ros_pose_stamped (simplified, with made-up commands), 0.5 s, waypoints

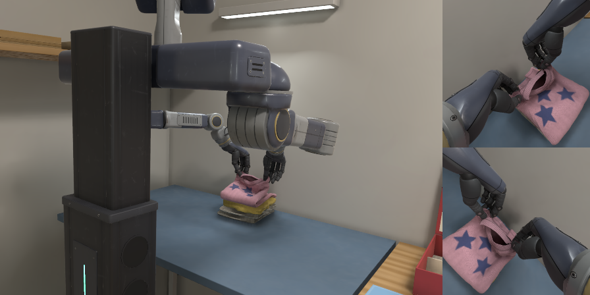R 653 109 151, -10 15 -98, 92 38 -3, 0, tips 17 49 121, 16 61 126, 4 55 124, -13 51 121, -28 53 109. L 644 219 152, -9 -16 -98, -94 33 3, 0, tips 18 -46 121, 21 -61 126, 4 -59 125, -12 -54 122, -27 -55 109. Base. Camera -547 -612 484, 78 61 -16, 62 -78 4
right_pose: {position: {x: 0.6528, y: 0.1090, z: 0.1511}, orientation: {x: -0.554, y: -0.828, z: -0.033, w: 0.081}}
right_gripper: {position: 0.0000}
right_thumb: {thumb_x: 0.0169, thumb_y: 0.0488, thumb_z: 0.1209}
right_index: {index_x: 0.0163, index_y: 0.0608, index_z: 0.1264}
right_middle: {middle_x: 0.0038, middle_y: 0.0545, middle_z: 0.1243}
right_ring: {ring_x: -0.0126, ring_y: 0.0506, ring_z: 0.1215}
right_little: {little_x: -0.0278, little_y: 0.0527, little_z: 0.1091}
left_pose: {position: {x: 0.6436, y: 0.2193, z: 0.1520}, orientation: {x: 0.578, y: -0.811, z: 0.039, w: 0.080}}
left_gripper: {position: 0.0000}
left_thumb: {thumb_x: 0.0176, thumb_y: -0.0460, thumb_z: 0.1211}
left_index: {index_x: 0.0206, index_y: -0.0614, index_z: 0.1261}
left_middle: {middle_x: 0.0040, middle_y: -0.0591, middle_z: 0.1248}
left_ring: {ring_x: -0.0124, ring_y: -0.0536, ring_z: 0.1216}
left_little: {little_x: -0.0271, little_y: -0.0553, little_z: 0.1095}
base: {forward: 0.0000, left: 0.0000, turn_left: 0.000}

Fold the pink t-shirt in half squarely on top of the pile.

right_pose: {position: {x: 0.6568, y: 0.1088, z: 0.1494}, orientation: {x: -0.554, y: -0.828, z: -0.030, w: 0.083}}
right_thumb: {thumb_x: 0.0193, thumb_y: 0.0730, thumb_z: 0.1067}
right_index: {index_x: 0.0201, index_y: 0.0363, index_z: 0.1165}
right_middle: {middle_x: 0.0047, middle_y: 0.0466, middle_z: 0.1203}
right_ring: {ring_x: -0.0126, ring_y: 0.0510, ring_z: 0.1215}
right_little: {little_x: -0.0277, little_y: 0.0531, little_z: 0.1091}
left_pose: {position: {x: 0.6475, y: 0.2204, z: 0.1499}, orientation: {x: 0.578, y: -0.811, z: 0.035, w: 0.081}}
left_thumb: {thumb_x: 0.0198, thumb_y: -0.0711, thumb_z: 0.1069}
left_index: {index_x: 0.0198, index_y: -0.0385, index_z: 0.1168}
left_middle: {middle_x: 0.0045, middle_y: -0.0510, middle_z: 0.1213}
left_ring: {ring_x: -0.0124, ring_y: -0.0535, ring_z: 0.1216}
left_little: {little_x: -0.0270, little_y: -0.0553, little_z: 0.1095}
base: {forward: -0.0001, left: 0.0000, turn_left: 0.000}
